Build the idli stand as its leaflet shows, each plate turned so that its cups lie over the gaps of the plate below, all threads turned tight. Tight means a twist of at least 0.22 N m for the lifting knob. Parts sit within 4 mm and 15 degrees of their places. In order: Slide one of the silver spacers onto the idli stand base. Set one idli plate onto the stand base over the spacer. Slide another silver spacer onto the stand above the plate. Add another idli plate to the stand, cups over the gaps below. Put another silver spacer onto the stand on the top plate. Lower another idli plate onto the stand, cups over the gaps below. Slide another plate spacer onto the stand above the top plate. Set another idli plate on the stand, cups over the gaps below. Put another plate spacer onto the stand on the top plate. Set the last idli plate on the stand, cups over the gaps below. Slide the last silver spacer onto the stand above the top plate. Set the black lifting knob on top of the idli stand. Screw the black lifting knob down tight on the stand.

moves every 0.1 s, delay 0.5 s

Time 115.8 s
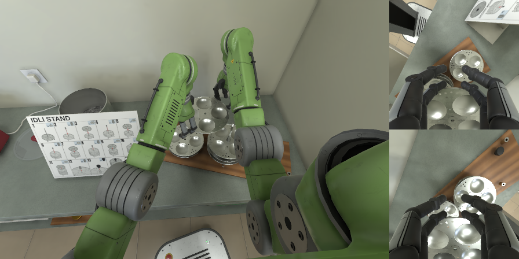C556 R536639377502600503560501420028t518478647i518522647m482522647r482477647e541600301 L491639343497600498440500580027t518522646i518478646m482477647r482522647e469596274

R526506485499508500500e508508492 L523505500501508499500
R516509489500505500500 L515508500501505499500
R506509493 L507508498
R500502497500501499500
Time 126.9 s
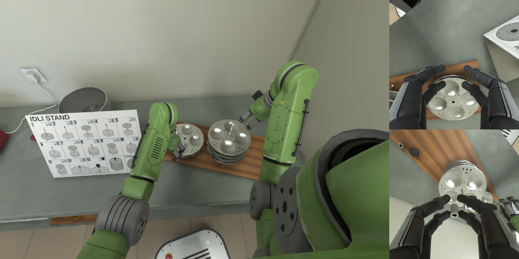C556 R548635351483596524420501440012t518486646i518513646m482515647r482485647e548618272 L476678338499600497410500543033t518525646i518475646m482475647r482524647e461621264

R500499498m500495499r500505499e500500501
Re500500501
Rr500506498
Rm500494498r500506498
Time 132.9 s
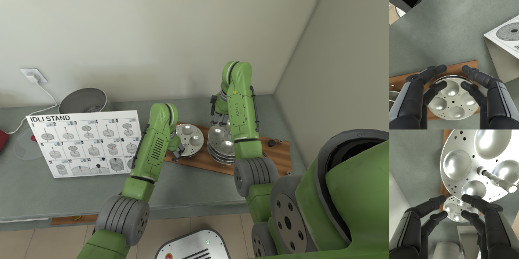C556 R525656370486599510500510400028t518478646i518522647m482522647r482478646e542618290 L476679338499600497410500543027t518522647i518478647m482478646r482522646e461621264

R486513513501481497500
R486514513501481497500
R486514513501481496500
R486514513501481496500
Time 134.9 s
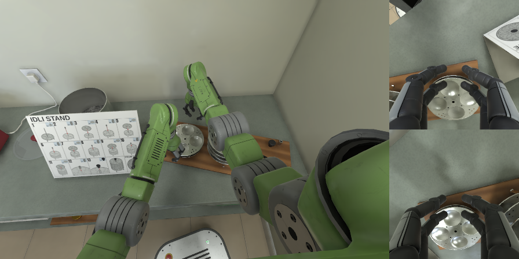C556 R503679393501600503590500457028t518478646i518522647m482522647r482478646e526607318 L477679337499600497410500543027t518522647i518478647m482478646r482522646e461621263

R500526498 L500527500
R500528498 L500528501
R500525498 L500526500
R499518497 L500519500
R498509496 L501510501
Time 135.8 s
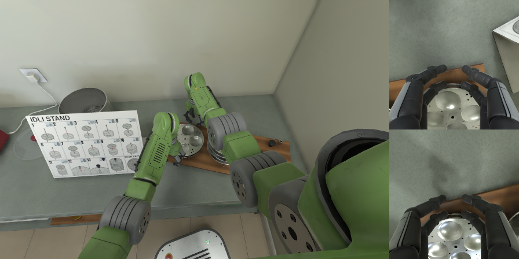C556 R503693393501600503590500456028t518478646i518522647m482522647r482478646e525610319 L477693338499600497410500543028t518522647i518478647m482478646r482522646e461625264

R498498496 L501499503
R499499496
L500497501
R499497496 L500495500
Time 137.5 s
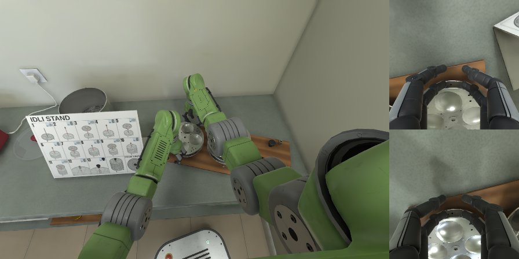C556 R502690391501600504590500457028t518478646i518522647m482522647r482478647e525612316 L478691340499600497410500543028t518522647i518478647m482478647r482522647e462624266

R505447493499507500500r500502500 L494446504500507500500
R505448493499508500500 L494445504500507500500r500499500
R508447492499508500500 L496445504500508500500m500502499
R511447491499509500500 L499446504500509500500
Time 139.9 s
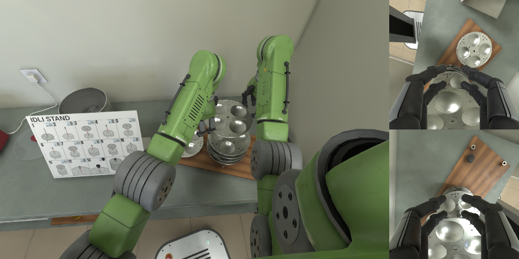C556 R563638365503600502536501407028t518478646i518522647m482522647r482478647e550602291 L510639345496600498464500593028t518522647i518478647m482478647r482522647e479592278

hold
L502498498
hold
hold
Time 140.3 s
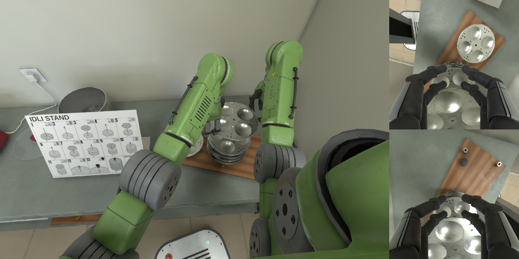C556 R566641363503600501532500405028t518478646i518522647m482522647r482478647e551602290 L513641346496600499467500594028t518522647i518478647m482478646r482522646e480592278

hold
R497504498 L501503498
R497509498 L500508498
R497510498 L501510498
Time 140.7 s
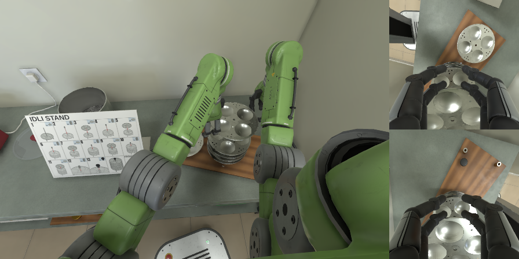C556 R566641363503600501532500405028t518478646i518522647m482522647r482478647e551603291 L513641345496600499467500594028t518522647i518478647m482478646r482522646e480592278

R497508498 L501507499r500499500
R497505498r500503499 L501504499
Lm500503500
Lr500498500
Rm500499499
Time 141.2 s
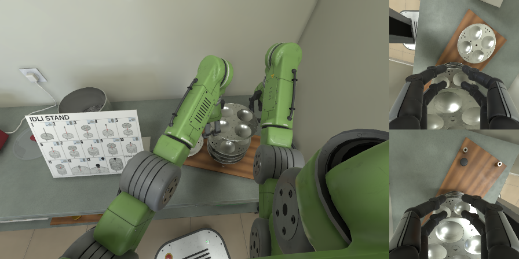C556 R566643363503600501532500405028t518478646i518522647m482522647r482478647e551605290 L513643345497600499467500594028t518522647i518478647m482478646r482522646e480594278

hold
R497499498
Lm500504499
hold
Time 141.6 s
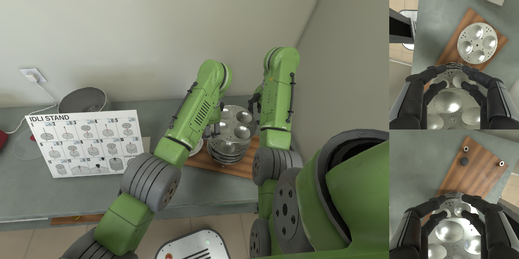C556 R566645363503600501532500405028t518478646i518522647m482522647r482478646e551606290 L513645345496600499467500594028t518522647i518478647m482478647r482522647e480595278

R497500498 L501499498
R497506498 L501504498
R497512498 L501511498
R497518498m500498500 L501518499m500503498
R497522498 L501521499
R497527498r500503500 L501525499
R497529498 L501528499
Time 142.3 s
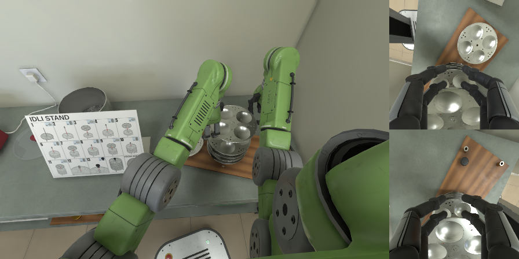C556 R566645363503600501532500405028t518478646i518522647m482522646r482478646e551606290 L513645345496600499467500594028t518522647i518478647m482478647r482522647e480595278

R497524498 L501523498
R497516498 L500514498m500503500
R497507498 L501505499
Rr500503499 L501501499
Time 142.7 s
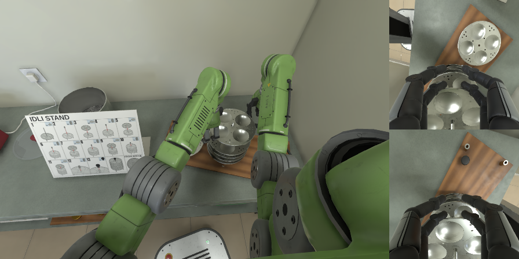C556 R566652364503600501532500405028t518478646i518522647m482522647r482478646e551611290 L513652345496600499467500594028t518522647i518478647m482478646r482522647e480599278

hold
Lr500498499
R498499498t500497500i500503500m500501499r500500499 L500498498t500503500i500497500m500500499r500501499
R503499500m500502499r500499499 L496498497m500499500
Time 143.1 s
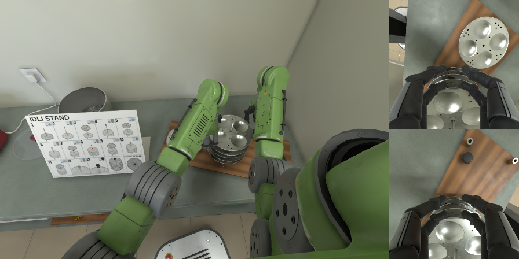C556 R566662363503600501532500405028t518478646i518522647m482522647r482478647e551617289 L513662345496600499467500594028t518522647i518478647m482478646r482522647e480605277

R507497501m500502499r500499499 L491496496t500502500
R509487501m500502500r500498500 L488485496m500499500r500501500
R510477501501502499500 L487478496500497500500m500498500
R516482499501508498500m500501501r500498501 L481488495500491500500r500501501
R523496497500514497500 L472508494499486500500
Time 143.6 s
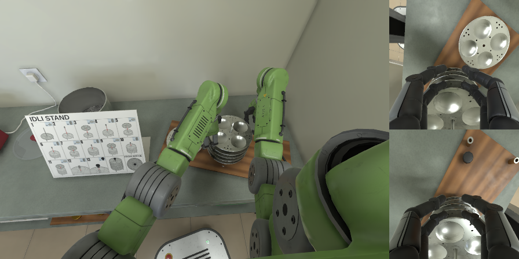C556 R566662363503600501532500405030t518477646i518523647m482522647r482478647e551617289 L513663345497600499467500594029t518523647i518478647m482478646r482522646e480605277

R527508496499517497500 L468520494499483500500
R527512498499518496500 L467523495500482500500
R528514497499518496500 L467525495500482501500
R528514497500518496500 L467525494500482501500
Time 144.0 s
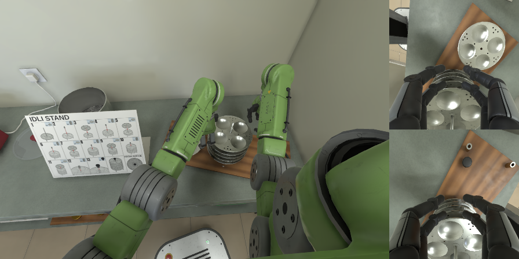C556 R569658364503600501531500405034t518475646i518525647m482524646r482476646e552615290 L509657344497600500466499594033t518525647i518475647m482477646r482523646e477604275

R528513496500518496500 L468524494500482500500
R527513496500518496500 L468524494500482500500
R527513496500518496500 L469523494500483500500
R527514497500518496500 L471521495500484500500
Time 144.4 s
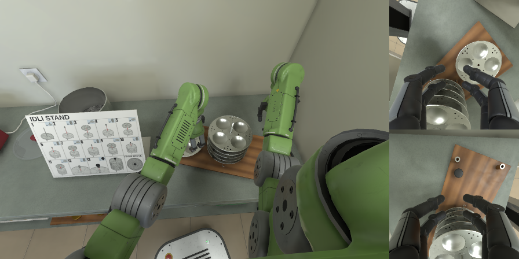C556 R581660364508600499506498400034t518475646i518525647m482525647r482475647e556616293 L496665342498600499443500582033t518525647i518475647m482476646r482524647e469612271

R527513497500518495500 L476517496500487500500
R527514497500518495500 L483512497500491500500
R526517497500517496500 L491506497
R524519497500515497500 L497501498500498501500
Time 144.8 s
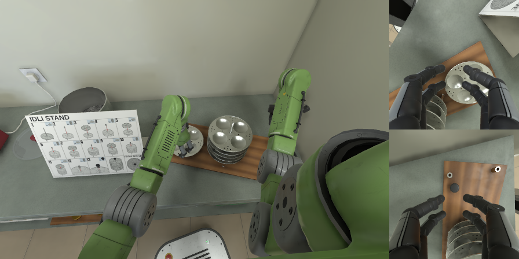C556 R593666363512599495481498402034t518475646i518525647m482525647r482475647e560619295 L483675340498600497424500565033t518525647i518475647m482476646r482524647e463620267

R515520497500510498500
R507519498501505498500 L500499499
R501512498
hold
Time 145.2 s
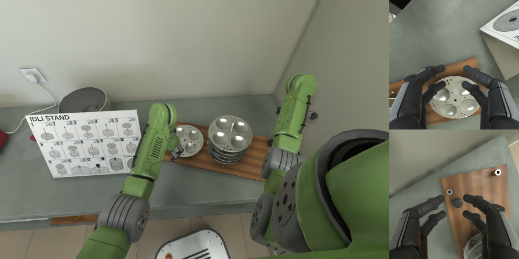C556 R604672362516598492459499409034t518475646i518525647m482525647r482475647e563620297 L475681339499600497415501552033t518525647i518475647m482476646r482524647e460623265

R499499499500500500500
R499499499
hold
hold
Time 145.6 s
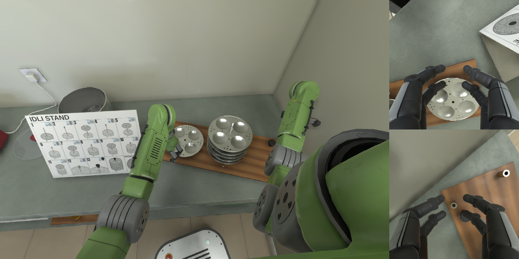C556 R610680362517598488445500417034t518475646i518525647m482525647r482475647e566622299 L474682339498600497414500551033t518525647i518475647m482476646r482524647e460623265

hold
hold
hold
hold
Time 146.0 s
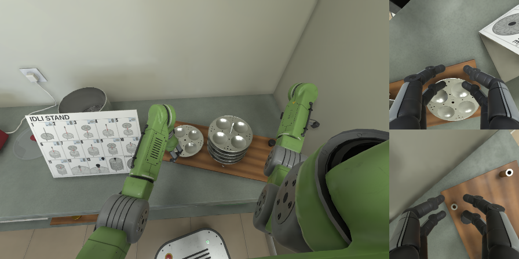C556 R611681362517598488445500417034t518475646i518525647m482525647r482475647e566623299 L474682339498600497414500551033t518525647i518475647m482476646r482524647e460623265

R500507498t500501500i500497499m500497499r500503499
R500515498t500505499i500492498m500491498r500509498
R500519498t500501500i500498500m500498500r500503500
R500518499t500505498i500493498m500493498r500507498
R500516499t500499501i500503501m500504501r500496501
R500513498
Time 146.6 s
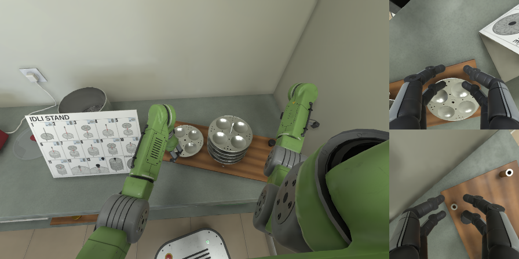C556 R611682362517598488445500417034t518475646i518525647m482525647r482475647e566623299 L474682339498600497414500551033t518525647i518475647m482476646r482524647e460623265

R499507498
Rt500499500
hold
hold
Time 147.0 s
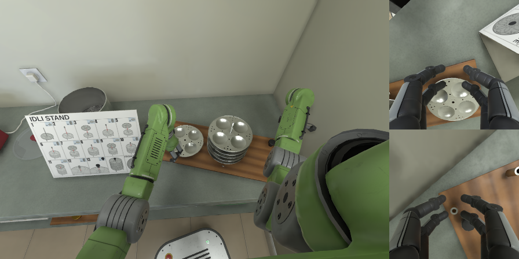C556 R611689361517598488445500417026t518478646i518520646m482520646r482481646e566625299 L474682339498600497414500551033t518525647i518475647m482476646r482524647e460623265

Rt500503500i500498500m500498500r500503500
R500499499t500505500i500496500m500495500r500505500
Ri500496500
Rt500505500i500496500m500495500r500505500
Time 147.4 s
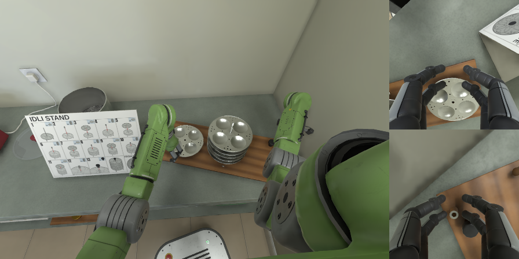C556 R611693361517598488445500417030t518477647i518523646m482523646r482477647e566626299 L474682339498600497414500551033t518525647i518475647m482476646r482524647e460623265

Rt500505500i500496500m500495500r500505500
Ri500496500m500495500
Rm500498499r500503499
Rt500504498i500493498m500493497r500508497
Rt500508496i500488495m500487494r500513494
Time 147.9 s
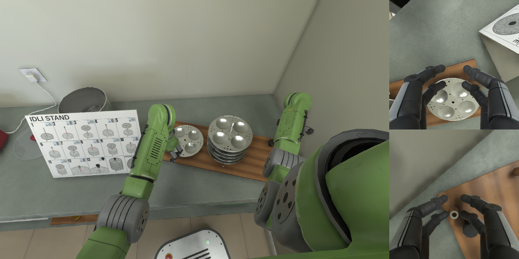C556 R611693361517598488445500417021t518482646i518519646m482519646r482482647e566626299 L474682339498600497414500551033t518525647i518475647m482476646r482524647e460623265

Rt500509496i500486494m500484494r500516494
Ri500491496m500485494r500515494
Rt500503499
Rt500493503i500509504m500500501r500500501
